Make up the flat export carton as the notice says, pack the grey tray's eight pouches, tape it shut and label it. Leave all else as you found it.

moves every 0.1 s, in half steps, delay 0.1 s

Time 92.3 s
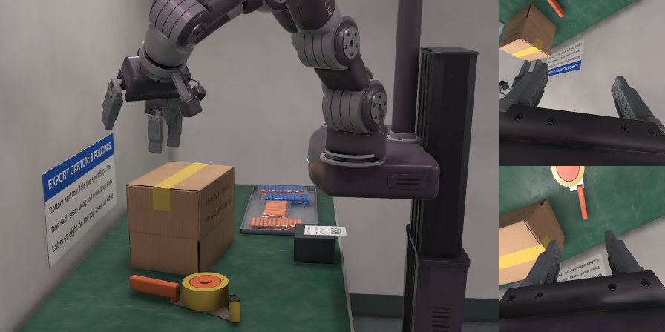C514 R455574596492600504458500409065e515487624 L455542504463570561415500447094e520480519

B503448457
B503446456
B503450460
B502463470
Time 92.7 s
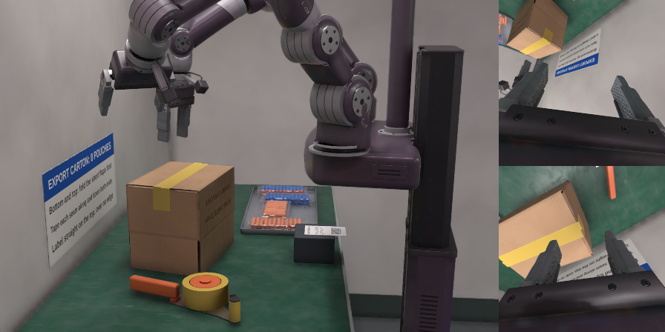C514 R456574632492600504448499415065e520486651 L446541542470571564409500458094e513479547

B501480483
hold
hold
hold
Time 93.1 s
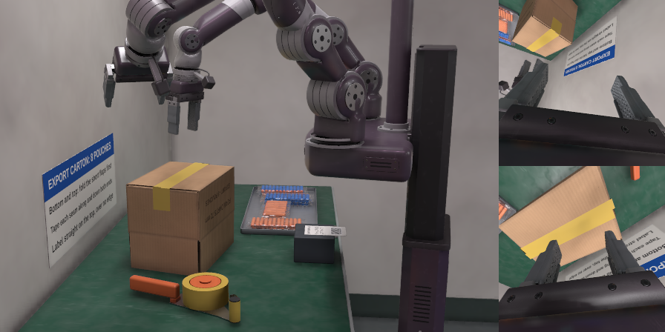C514 R460574649492600504443499418065e523487664 L444541559474571565407500463094e511480560

hold
hold
hold
hold
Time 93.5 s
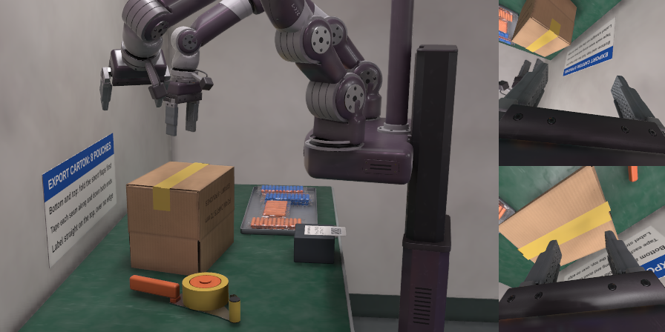C514 R459574647493600505443500418065e523487663 L443542557474571566407500463094e511480560

hold
hold
hold
R504500505 L504498505
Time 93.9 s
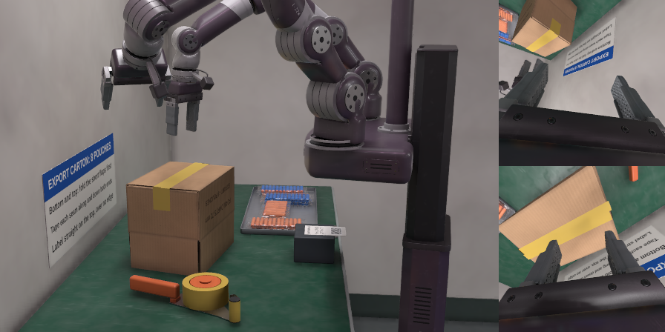C514 R459574647492600505443500418065e523487663 L444542557474570566407500463094e511480559

R504508505e499512498 L504508505e499512498
R504524502e499530498 L504524502e499530498
R503542500e499544498 L503542500e497544497
R502552499e496548498 L503552500e497548497
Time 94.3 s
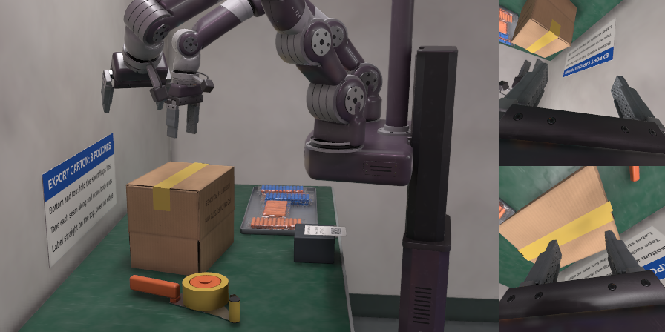C514 R459577647492600505443500418065e523489663 L444544558474571566407500463094e511482560

R501550502e496548498 L501550502e497546497
R503544503e497544500 L503542503e499544498
R505538503e500542500 L504536502e499542498
R504530502e502540499 L504530502e500542500
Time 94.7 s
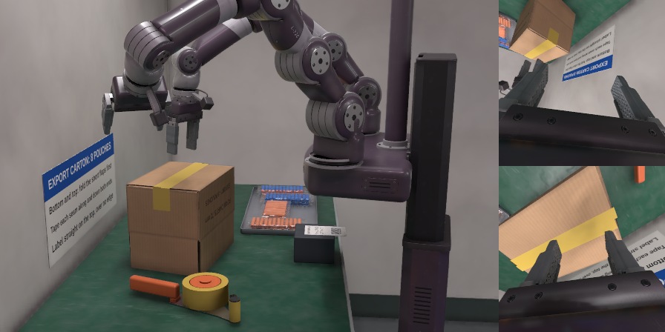C514 R459586647492600505443500418065e523499663 L443554557474570566407500463094e510492559

R503514500e503528500 Le501530502
hold
hold
L504498502
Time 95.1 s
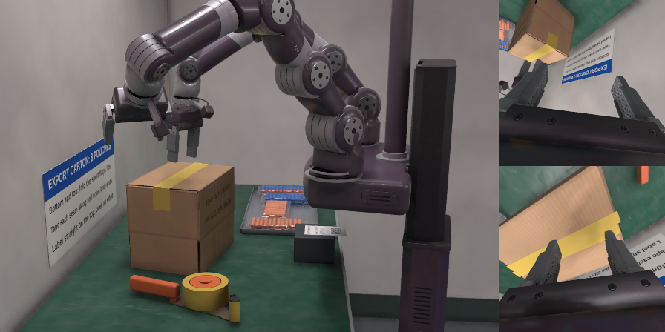C514 R459591647492600505443500418065e523504663 L444559557474571566407500463094e511498560

L504500502
R504500505500500503504 L504502505
R509502526494496518500 L502524527506508500500
R516502552490494538506 L502548551511518501500
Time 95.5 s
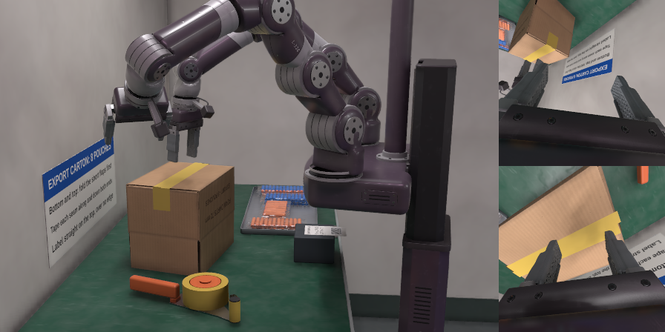C514 R459592647492600505443499418067e524504663 L444559557474571566407500463094e511497560

R521500574492488549500 L502564567515522503500
R521498580497484552505 L502564570515522503500
R517498569501484544500 L503554558514518501500
R511498556503486534500 L501540541510512499500
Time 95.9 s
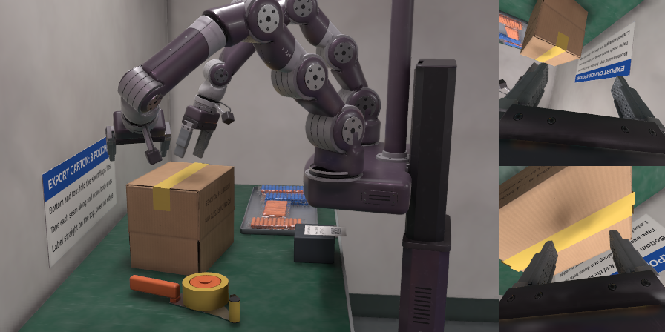C514 R463592660462592498453479414078e536493672 L443571569483563575403502476094e504502559

R508496549505486530500 L502534533508510501500
R510496549505484530504 L502534536508510501500
R515498564507478536500e567544535 L505542546511514501500e484518500
R517500581510470542505 L503548553511516501500e461540504
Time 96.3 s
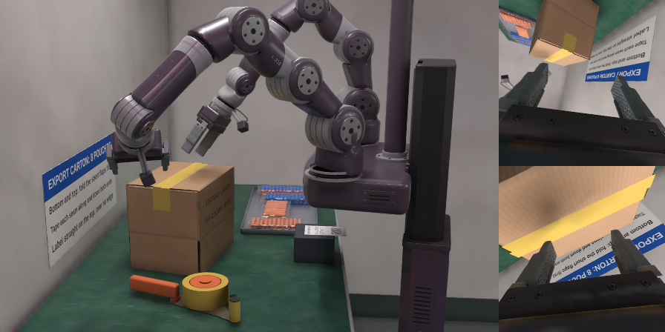C514 R464592671441581494469471409082e546494678 L443580577490558581401504485094e498508559

R518502595512460548500e513526552 L501558560514518501500
R516504602513454549507 L498564562516518500500
R518502603513448549500 L498566565517518501500
R521502604511444546500 L499566567517518501500
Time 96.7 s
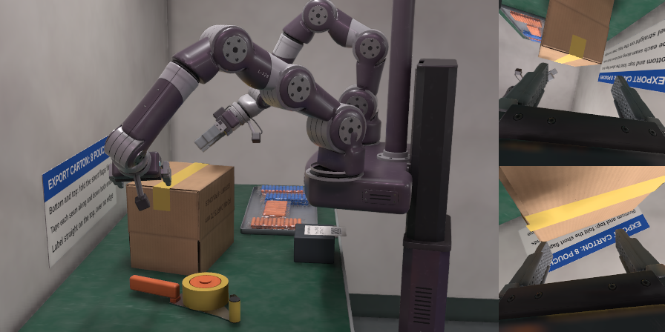C514 R467592689421559480505474404094e550501689 L443592589501549587400504499094e489518561

R521512595508440540500 L502564567516516500500
R519526581506438537500 L504562566516516500500
R514548562503436531500 L502564564517516501500
R508566543501436528500e441620606 L501566562518514500500
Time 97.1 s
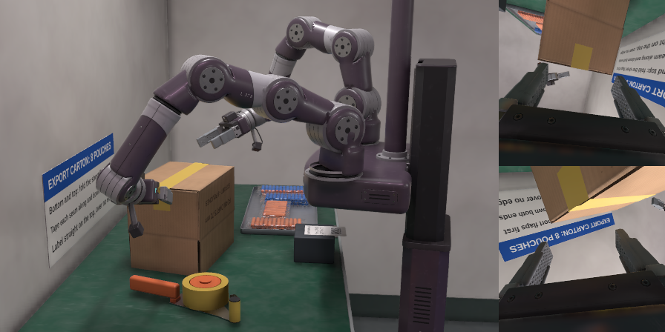C514 R471594707422536448551488415094e542515714 L443606603513539591401503512094e479533565

R502588517498438523500 L501566562517514498500
R492606494497442515500 L500564561516514500500
R487616479495448510500 L500562561516514500500
R488618474492450507500 L500562558517512498500
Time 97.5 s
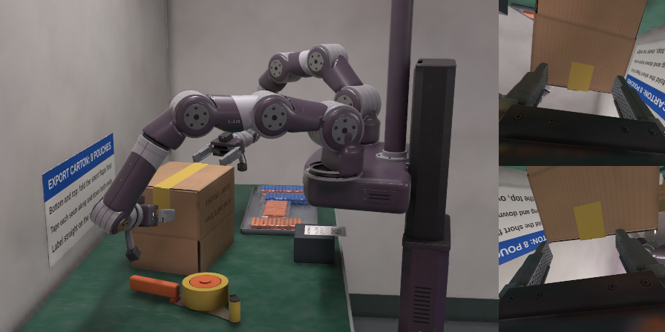C514 R471611713448524418584499446094e530542731 L442620616523527593403502524094e473552572

R493588480493464504500 L502546543511508498500
R498544486 L501520520506502500500
L503500503
R502496496501502502500
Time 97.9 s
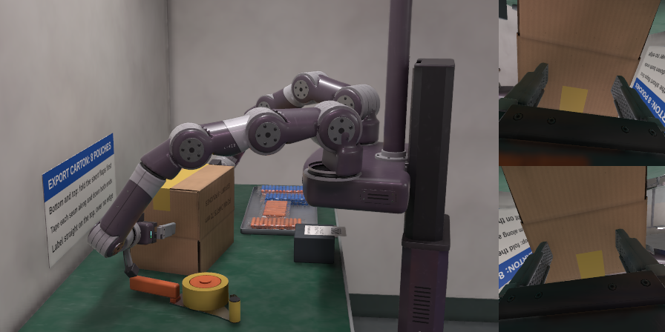C514 R469629710471519406596499470094e522570732 L442629625530519593405500531094e471568578

hold
hold
hold
hold
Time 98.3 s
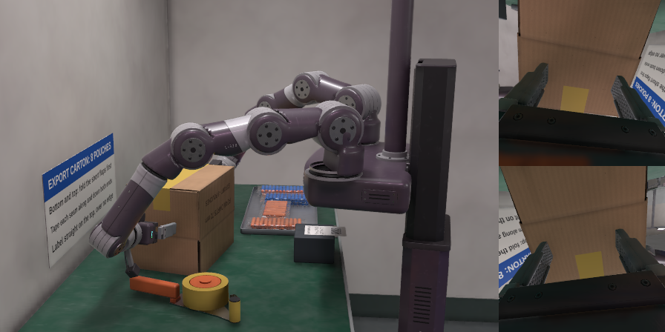C514 R469629709470519406595500470094e522570731 L442629625529519594405500530094e471568578

R500498497 L502498499
L500498500
hold
hold
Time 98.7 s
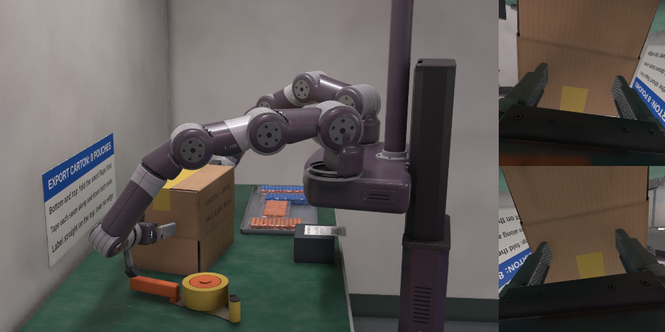C514 R468629709470519406595500470094e522570731 L442629625529519594405500530094e471568578

R502498499
R500498494 L505498503
R501500480 L512500516500502500500
R501504467 L518504530
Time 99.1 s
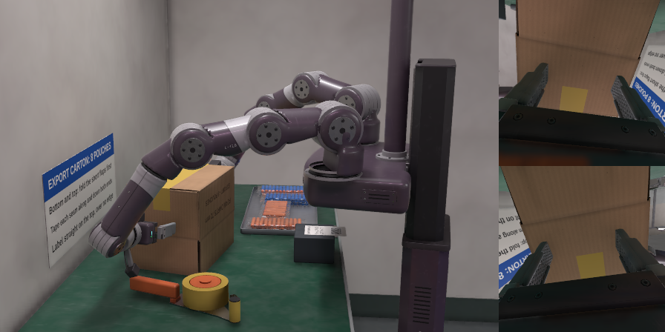C514 R468629708470519406595500470094e522570731 L442629626529519594405500530094e471568578

R500504466 L517504533500502500500
R499500472500502500500 L515500527
R497498479 L511498522
R498498483 L510498518
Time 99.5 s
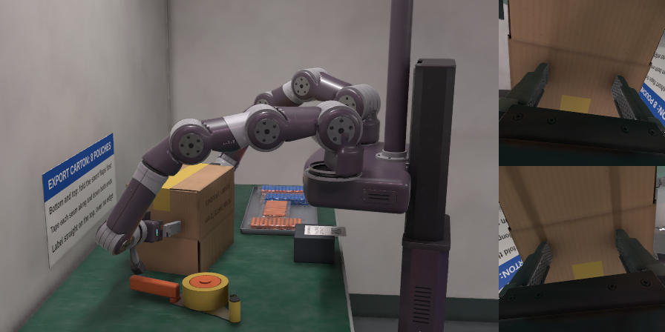C514 R468630702469519407595500469094e521567728 L445630632531519593405500531094e471566582

hold
hold
R500498484 L505498512
R500492484 L505492512
R501484486 L505482512
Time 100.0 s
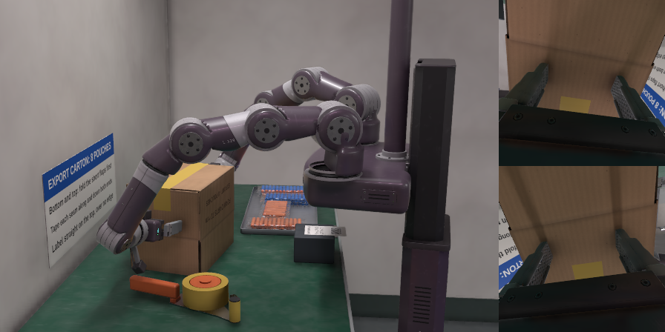C514 R467630702469519407595500468094e521567728 L445630632531519593405500531094e471566582

R500474487501498504500 L506472513501500504500
R500464487505498512500 L506464513505500512500
R501458486509498526500 L508458512509500526500
R501456486513496539500 L508456512515500539500
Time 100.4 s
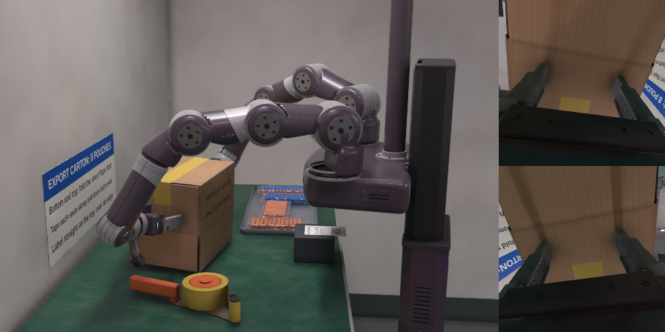C514 R467625702468519407595504468094e521561728 L445625632530519593405496532094e470560582

R503460485514496554500 L508460512520500551500
R504468486517496562500e512484487 L509468513524502559500
R505478488518496567500 L510476515526504564500
R507486486517494569500 L512486514528504566500
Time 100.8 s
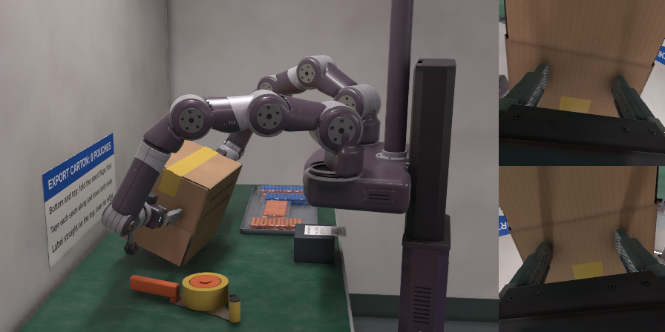C514 R468617702462516409587540471094e524555727 L446617632525516596413460529094e471552581

R505496485517490569500 L512496514528506566500
R505506485517490569500 L512504514530508566500
R505516485517488569500 L510512515529510567500
R505520485519486571500 L510516515529512567500
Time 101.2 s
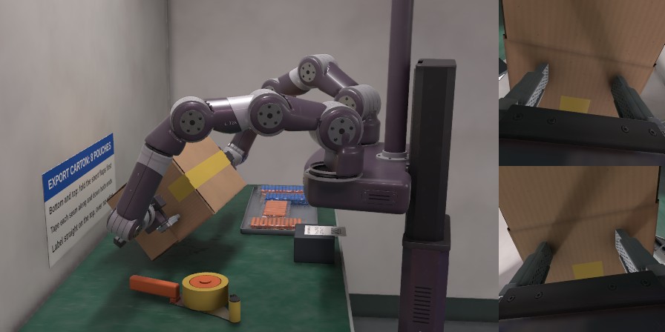C514 R469616702459507409557580480094e526558727 L447616633523507597443420519094e471555581

R505520485520486570500 L510518515528512566500
R504520486525486569500 L512518514526512567500
R504518486526486567500 L512514514525514569500
R505518488527486569500 L513512512525514569500
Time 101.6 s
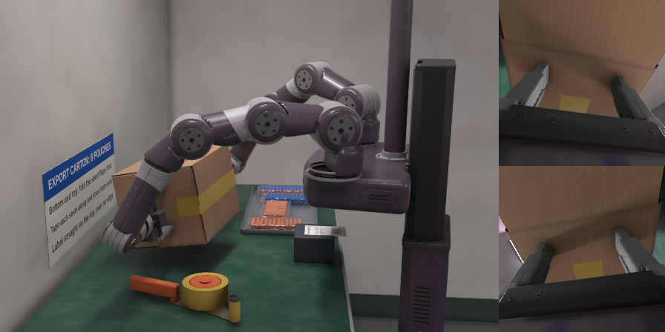C514 R470619702466499406511599495094e525569727 L448620633530501595489401504094e471564582

R504516489529488567500 L513510512522514568500
R504514489530488566500 L512508511520514570500
R504512489533488566500 L512506511519514571500
R504512489535490565500 L512508511519514571500
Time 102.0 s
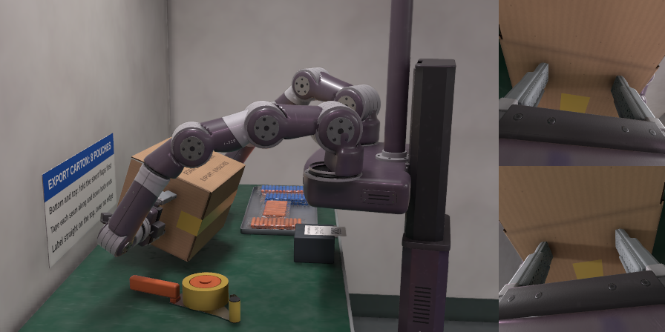C514 R472622702474501403462592511094e525575726 L449623634537504593538408489094e471568583

R504516489535492565500 L513510510517512569500
R504520489536496564500 L515514511517510569500
R502526490534498564500e505484490 L515520511517508569500
R501530489531500560500 L515524511518508567500
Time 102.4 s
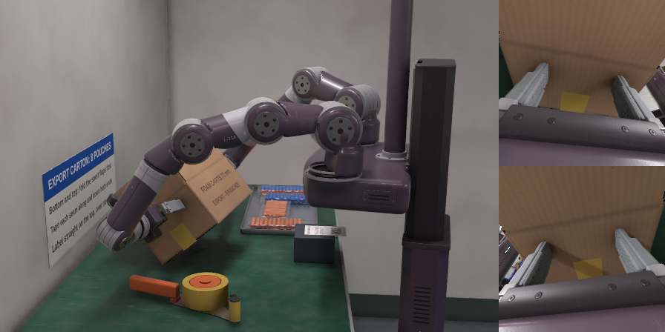C514 R473625702477510403423560524094e527575725 L449626633538513591577440476094e472566584

R498536489529502555500e502492496 L512530511517506559500e497504505
R497540490526504549500 L512536511515506551500
R494540490521504540500 L512538511512506542500
R494538490515504529500 L512536511510506531500
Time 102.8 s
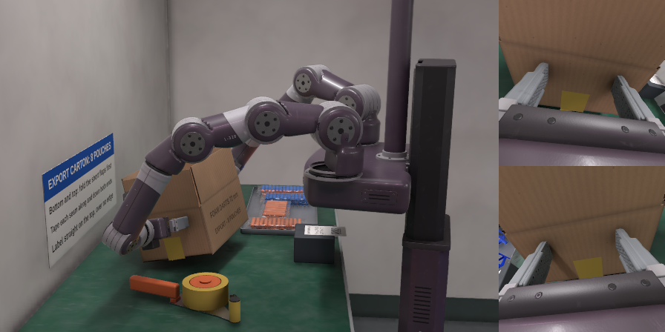C514 R474632702473517405406519530094e528576725 L449632633533519593594481471094e472566583

R494538490510506521500e497516497 L513534512507504520500
R494534490506506513500 L513530512505506512500
R494526490 L513526512502506506500
R494520490 L513520510
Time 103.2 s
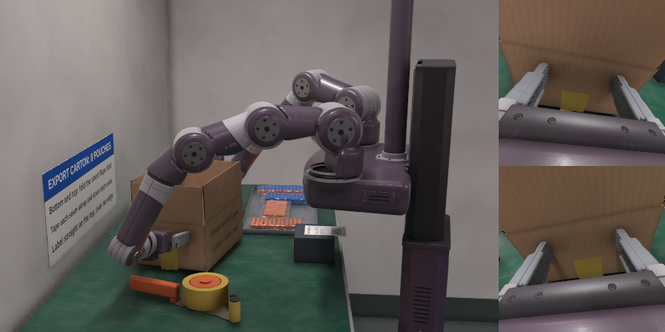C514 R474639702470518406405501530094e528580725 L449639634529519594595499470094e472572583

R495512488 L513512510
L513508510
hold
hold
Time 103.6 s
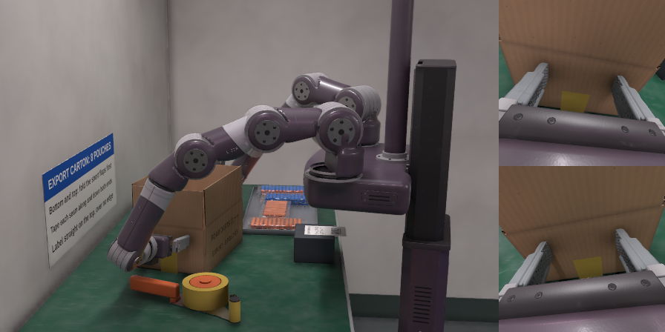C514 R474641703470518406405500530094e528583725 L449641634529518594595501470094e473575583

R496502498 L509508498
R500500513 L504506483
R508492528 L495496470
R515484539 L489484459
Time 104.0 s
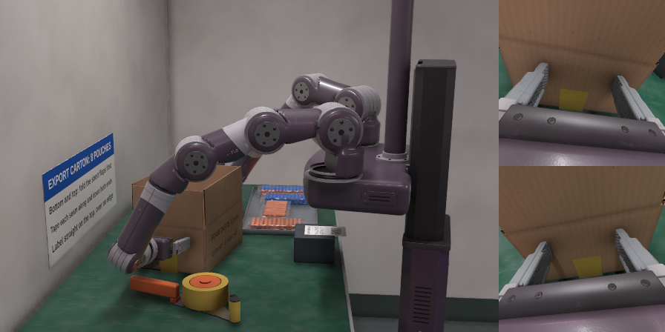C514 R474642703469518407405500531094e529583725 L450642633531518593595500469094e473576582

R517478544 L489478457
R515478542 L488478458
R509486526 L492486472
R507494508 L499494490
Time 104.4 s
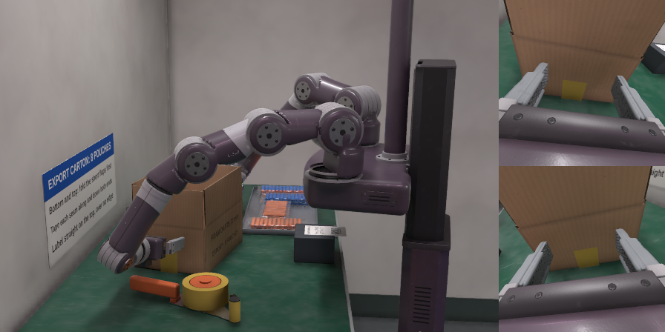C514 R477638712468519407406500533094e531582730 L447638624532519593595500468094e473576577

R503498500
hold
hold
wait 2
R503498497 L504498499
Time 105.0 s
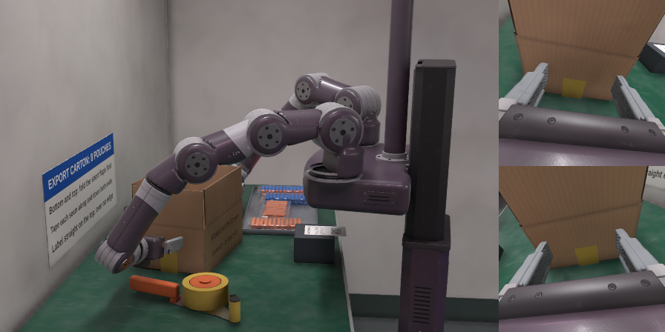C514 R477638713468519407405500533094e532582730 L447638623532519593595500468094e473576577

hold
hold
hold
R523496517499526493500 L497490497486496480500
R547494533498552486500 L493482495470492459500
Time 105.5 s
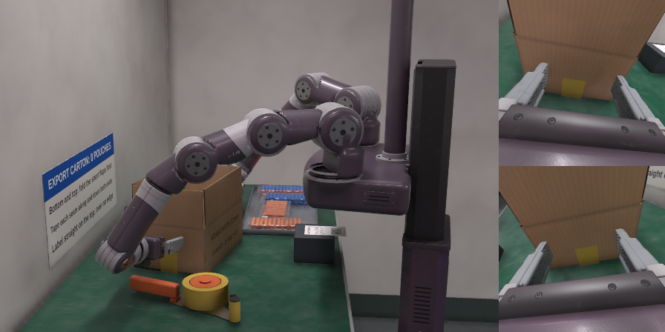C514 R477638713468519407405500533094e532581730 L447638623532519593595500468094e473575576

R565490542497566481500 L493476495464490452500
R565492542494566481500 L493476495462488453500
R562492544490564482500 L490478495462486453500
R560494546486564483500 L489478494462486453500
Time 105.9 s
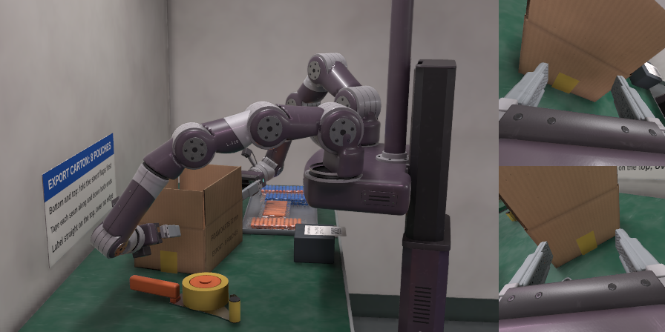C514 R488636721435522428428511568094e547566731 L445634622533530589591464478094e472566577

R560494546481564484500 L489478494462482453500
R563492546479564484500 L489478494461480455500
R564492547474564485500 L490476495461478457500
R566492546470564486500 L489476494462476459500
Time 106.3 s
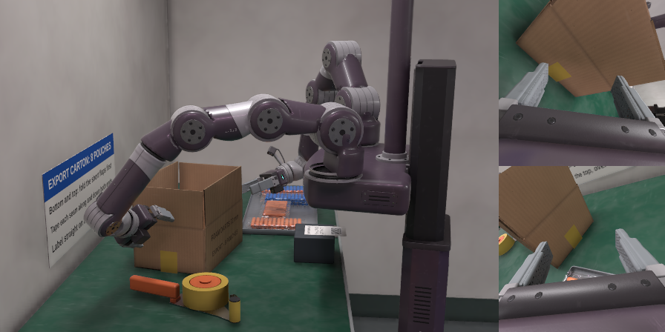C514 R501635730411525461468528591094e561557729 L443630621535542584574433503094e471558579

R567492548468564488500e544458533 L489476494462474459500e501480504
R567492548467564489500 L489478494463472460500
R570494548464564489500 L492476497462470462500
R572496547462564490500 L492478497463466463500
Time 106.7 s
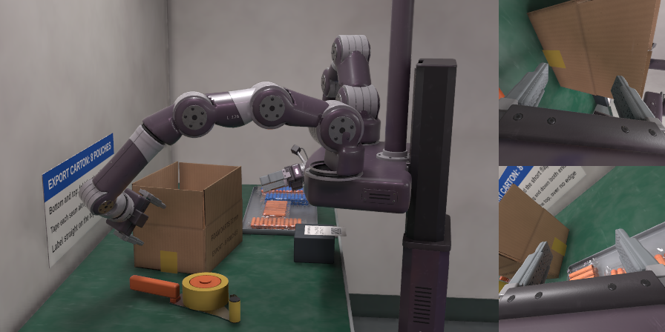C514 R515634740404529499514549586094e572549732 L440625620534554577548419535094e473550581

R573494545458562491500 L489474496464464465500
R573496545457562492500 L489476496464462465500
R573496545457564492500 L487474498466462466500
R576498543455564494500 L489474496465460469500
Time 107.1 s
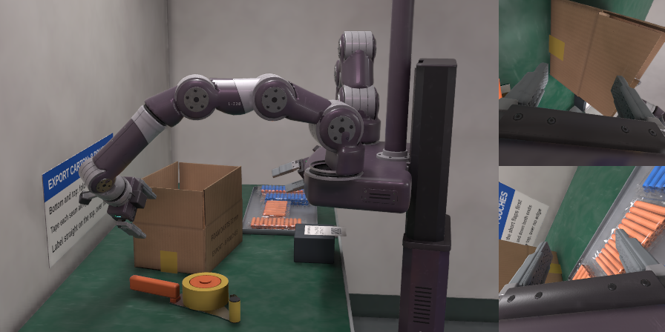C514 R529633749413540530550568554094e580542730 L438620619531564570513424564094e474541583

R578498541454564492500 L489474496467458471500
R579498540454564492500 L490474498468456472500
R579498537452566494500 L490474503471454472500
R581498536452566494500e497444500 L492474509472452474500e506478510
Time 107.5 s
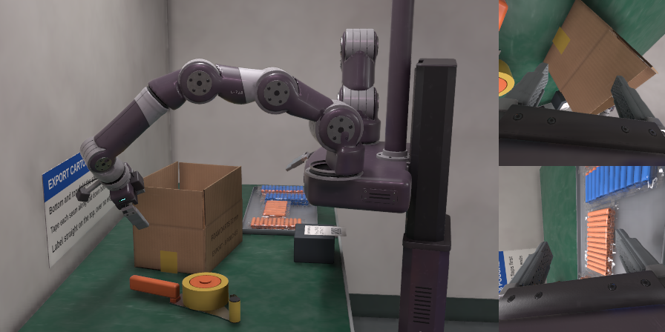C514 R545634757435558549567574502094e584531727 L435615619526574562476442578094e476533586

R582500535454566492500 L494474518473450475500
R583502532454568492500 L497472524473448478500
R583500532455568494500 L499470527475446480500
R582500527457568492500 L499472530477446480500
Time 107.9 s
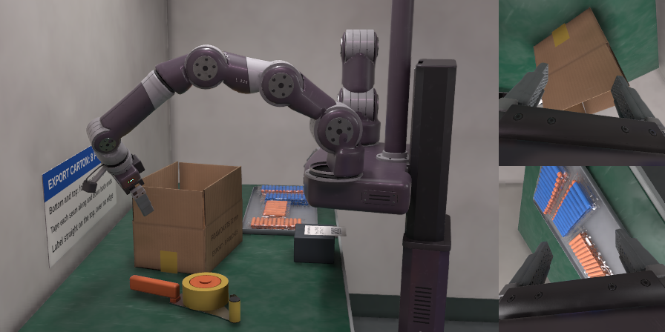C514 R562634764462578551558562448094e583521727 L434610622519581556440465572094e480525590

R583500526457570490500 L499472533480444480500
R583498523458572491500 L499472533482444482500
R582498522460572490500 L500472531486442483500
R585498522462572490500 L500470534488442486500
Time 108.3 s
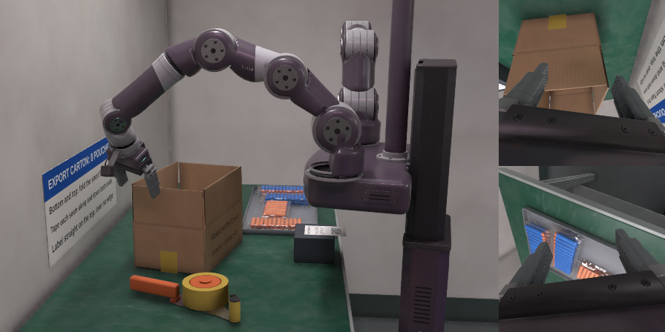C514 R579635768488593536525537411094e584514730 L433605629510587549412485545094e485517596

R585498522464574489500 L504472544490444488500
R584500520465574490500 L510474557492446488500
R579500519467576492500 L515474569495448488500
R572496517469570492500 L515476569498454491500
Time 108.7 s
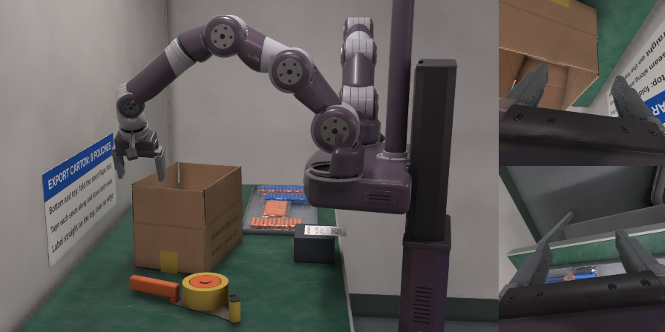C514 R596635772507599510477511403094e588513742 L434599639500590544400496507094e490510602

R548496509482546494500 L511484543499472496500
hold
L500498497
hold
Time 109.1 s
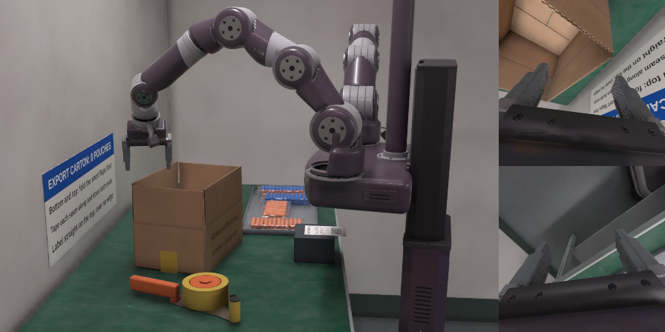C514 R606635774511599492446499416094e592517745 L436596649494591542401500485094e495507607

L502500499500500500500
hold
hold
R503498500
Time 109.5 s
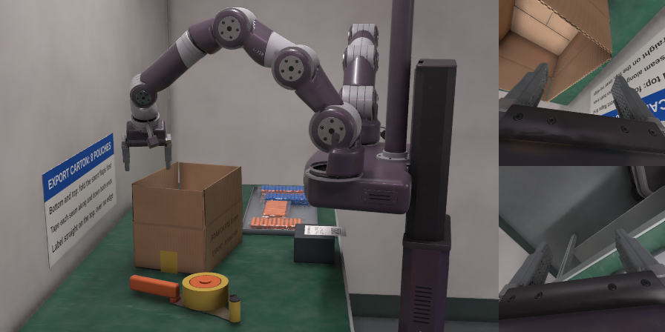C514 R605635774511599493446500416094e592517745 L436596649494591542401500485094e495507607

hold
hold
hold
R502500499 B500500501
B500498508
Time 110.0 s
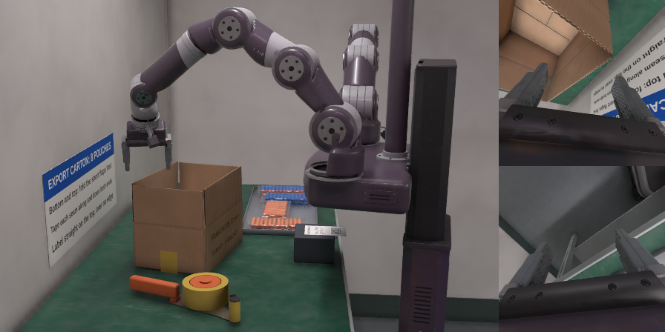C514 R606635774511599493446500416094e592517746 L436596649494591542401500485094e495507607

B500494522
B499489538
R500498500 B499486552
B500483562
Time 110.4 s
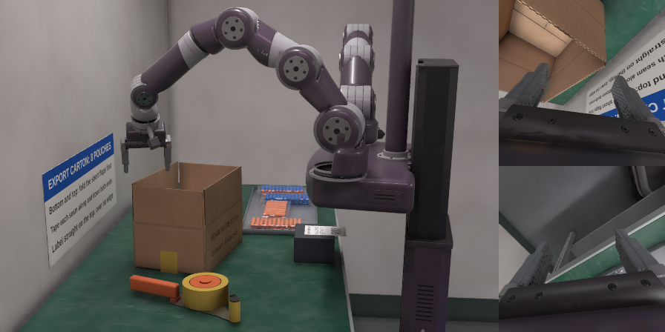C514 R598635778512599493451500413094e586518748 L436596642492591541402500479094e497507605

B500481570
B500480574
B500480573
B500481568
